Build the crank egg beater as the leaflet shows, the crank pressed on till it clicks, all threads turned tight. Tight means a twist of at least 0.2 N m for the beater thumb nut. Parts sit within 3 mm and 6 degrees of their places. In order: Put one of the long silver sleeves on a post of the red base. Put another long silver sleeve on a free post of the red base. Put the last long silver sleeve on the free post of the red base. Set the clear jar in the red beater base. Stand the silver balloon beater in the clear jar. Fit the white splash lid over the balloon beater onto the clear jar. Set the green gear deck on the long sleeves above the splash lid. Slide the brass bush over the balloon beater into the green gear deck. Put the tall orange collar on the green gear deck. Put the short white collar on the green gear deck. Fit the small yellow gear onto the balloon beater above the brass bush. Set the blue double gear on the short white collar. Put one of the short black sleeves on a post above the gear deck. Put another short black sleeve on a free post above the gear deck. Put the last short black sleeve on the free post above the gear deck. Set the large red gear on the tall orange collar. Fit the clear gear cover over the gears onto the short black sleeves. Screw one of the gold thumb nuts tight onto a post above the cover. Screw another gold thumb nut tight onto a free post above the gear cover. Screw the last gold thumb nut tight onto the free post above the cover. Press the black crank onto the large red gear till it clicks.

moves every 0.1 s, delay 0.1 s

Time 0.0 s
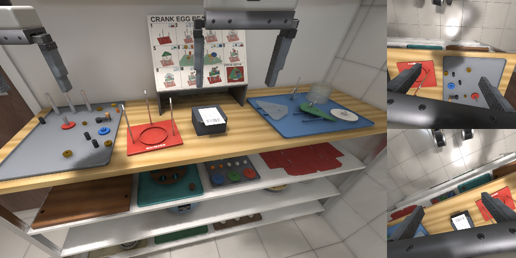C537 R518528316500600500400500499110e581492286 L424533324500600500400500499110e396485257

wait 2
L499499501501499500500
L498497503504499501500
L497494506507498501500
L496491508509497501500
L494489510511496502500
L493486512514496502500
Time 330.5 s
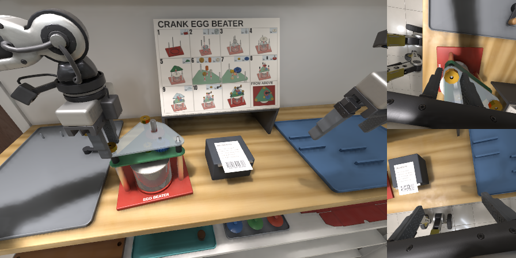C537 R574551313493594533598500519110e627526250 L455564314500600501497499600035e393514278

L500500500500500500465
hold
hold
hold
L500500500500512500500e500497499
L500500500499533500500
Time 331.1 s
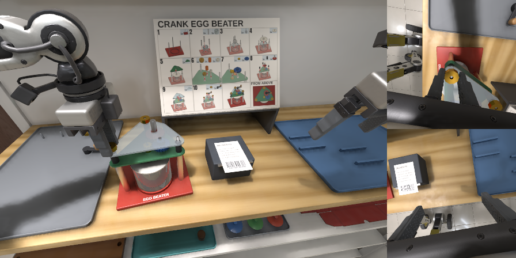C537 R574551313493594533598500519110e627526250 L455564314500600501497499600025e393514278

L500500500500549500500
L500500500500554501500
L500500500500554501500
L500500500500554501500
L500500500500554501500e500503501
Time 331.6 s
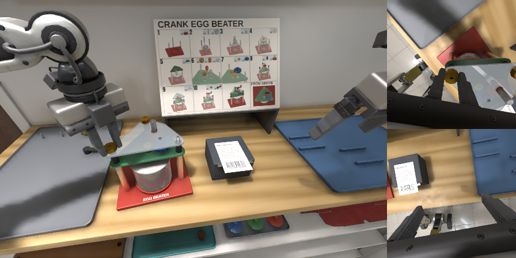C537 R574551313493594533598500519110e627526249 L455564314500600501578499563024e392517279

L500500500500554501500
L500500500500554501500
L500500500500554501500
L500500500500555501500e500502501
L500500500500555501500
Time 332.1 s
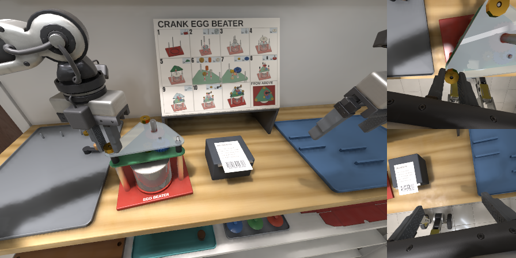C537 R574551313493594533598500519110e627526249 L455564314500600501597500478024e392519279

L500500500501554501500
L500500500501554501500
L500500500500554501500
L500499500500554501500
L500499500501554501500e501501501
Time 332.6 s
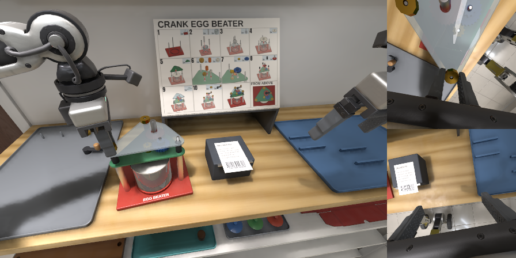C537 R574551313493594533598500519110e627526249 L455564314501600500533500405024e392521280

L500499500501555501500
L500499500501555501500
L500499500500554501500
L500499500500554501500
L500499500500554501500e499501500
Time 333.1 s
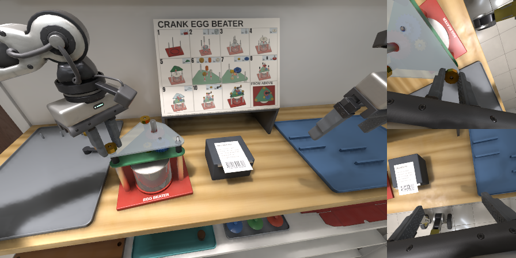C537 R574551313493594533598500519110e627526249 L455564314500600501437501422024e393524280

L500499500500554501500
L500499500500554501500
L500499500500555501500
L500499500501555501500
L500499500501554501500e501502501
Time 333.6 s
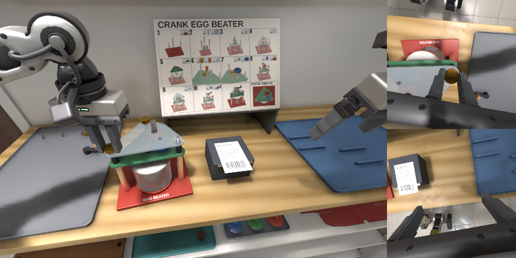C537 R574552313493594533598500519110e627526249 L455564314501600500401500512024e393526281

L500499500500554501500
L500499500500542501500
L500499500500521501500
hold
hold
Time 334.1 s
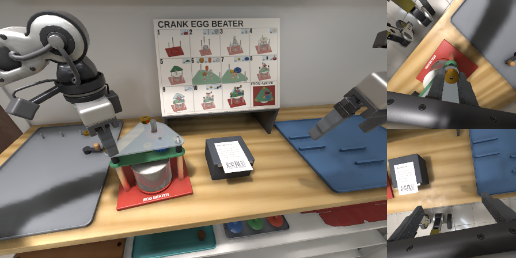C537 R574551313493594533598500519110e627526249 L455564314501600500438500579024e393528281

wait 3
L500498500
hold
hold
L500498500501500500511
hold
L500499500500500501500
